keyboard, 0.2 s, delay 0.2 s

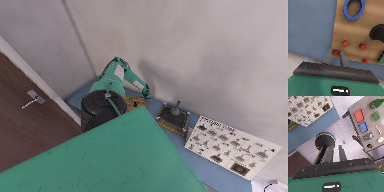R 493 305 -125, 1 100 0, 65 0 -76, 18. L 20 818 695, 5 99 15, -97 1 25, 26. Base. Head 59 47. Camera 844, 0 73 68, 100 0 0

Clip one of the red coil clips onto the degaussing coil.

L> x26
